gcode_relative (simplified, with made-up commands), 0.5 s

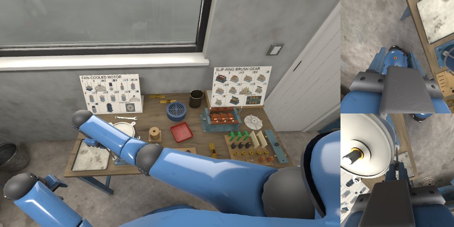R 499 241 258, 0 0 -100, -94 35 0, 12. L 333 443 223, 13 12 -98, 67 -75 0, 58. Base. Head -13 53. Camera 103 -16 953, 59 -13 -80, -22 -98 0

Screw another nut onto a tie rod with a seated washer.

T1 G91 G1 X-0.2 Y-0.1 Z-0.3 A-0.3 B0.2 C-8.4 S27.0
